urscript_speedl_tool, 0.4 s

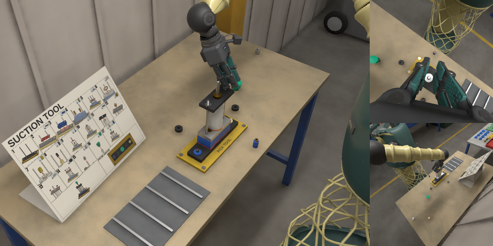R 152 806 1037, 43 89 -14, -30 0 -95, 19. Base. Camera 1058, 0 69 72, 100 -1 0

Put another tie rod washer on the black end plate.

speedl(in_tool([-0.011, 0.000, 0.021, 0.00, 0.00, 0.00]), a=5)
rq_move(234)
set_base([0.000, 0.000, 0.000])
